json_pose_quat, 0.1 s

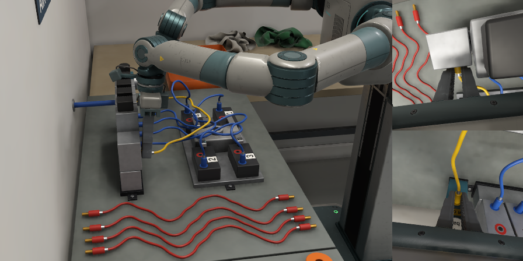R 722 14 940, 40 2 -92, -5 100 0, 13. L 713 329 945, 10 11 -99, 3 -99 -10, 14. Base. Camera 705 1387 1583, -10 -87 -48, -99 11 0
{"right": {"position": [0.722, 0.014, 0.940], "rotation": [0.206, -0.023, 0.978, 0.004], "gripper": 0.013}, "left": {"position": [0.713, 0.329, 0.945], "rotation": [0.053, -0.997, -0.011, -0.053], "gripper": 0.014}, "base": [0.000, 0.000, 0.000]}

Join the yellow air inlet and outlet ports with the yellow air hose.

{"right": {"position": [0.719, 0.014, 0.940], "rotation": [0.200, -0.024, 0.979, 0.002], "gripper": 0.000}, "left": {"position": [0.727, 0.331, 0.944], "rotation": [0.054, -0.995, -0.008, -0.079], "gripper": 0.000}}
